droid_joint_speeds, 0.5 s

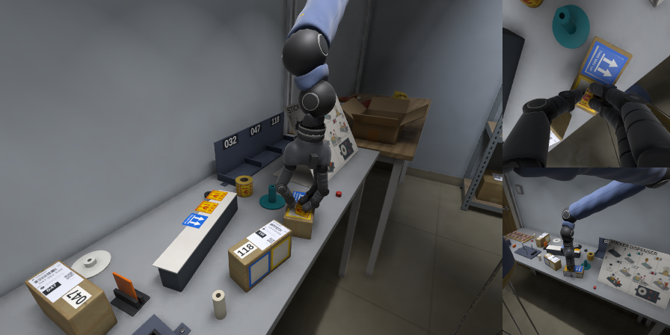R joints 84 44 -124 123 -57 -27 -40, 538 -228 84, 8 1 -100, -92 -39 -8, 10, tips 0 -17 177, 15 14 178, -15 15 178. Torso joints 911. Base. Camera 487 318 458, 28 -85 -45, -95 -30 -3

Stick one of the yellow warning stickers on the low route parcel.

[-0.04, 0.02, -0.01, 0.02, 0.06, -0.13, -0.02, 0.93, 0.000, 0.000, 0.000, 0.000, 0.002, 0.001, 0.000, 0.000, 0.000, -0.001, 0.000, 0.000, -0.002]
